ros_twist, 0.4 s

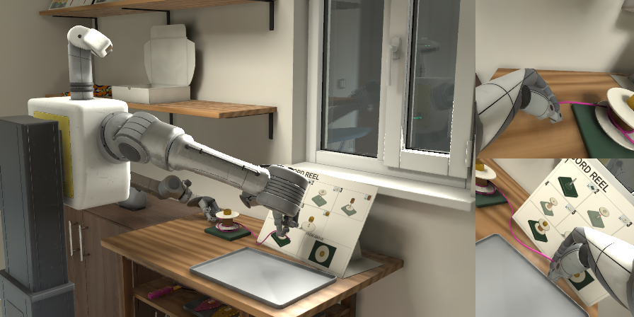R 589 -275 98, 0 0 -100, 98 22 0, 0, tips 19 45 123, 20 55 123, 7 48 67, -11 47 60. L 710 193 16, 9 -67 -73, -99 -14 1, 0, tips 19 -45 123, 20 -56 124, 7 -49 68, -11 -47 60. Base. Camera -669 -1404 673, 67 72 -19, 73 -68 -1

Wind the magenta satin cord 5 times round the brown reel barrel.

right_twist: {linear: {x: 0.025, y: 0.103, z: -0.014}, angular: {x: 0.00, y: 0.00, z: -0.12}}
right_gripper: {position: 0.000}
right_thumb: {thumb_x: 0.000, thumb_y: 0.000, thumb_z: 0.000}
right_index: {index_x: 0.000, index_y: 0.000, index_z: 0.000}
right_middle: {middle_x: 0.000, middle_y: 0.000, middle_z: 0.000}
right_ring: {ring_x: 0.000, ring_y: 0.000, ring_z: 0.000}
left_twist: {linear: {x: 0.000, y: 0.000, z: 0.000}, angular: {x: 0.00, y: 0.00, z: 0.00}}
left_gripper: {position: 0.000}
left_thumb: {thumb_x: 0.000, thumb_y: 0.000, thumb_z: 0.000}
left_index: {index_x: 0.000, index_y: 0.000, index_z: 0.000}
left_middle: {middle_x: 0.000, middle_y: 0.000, middle_z: 0.000}
left_ring: {ring_x: 0.000, ring_y: 0.000, ring_z: 0.000}
cmd_vel: {linear: {x: 0.000, y: 0.000}, angular: {z: 0.000}}
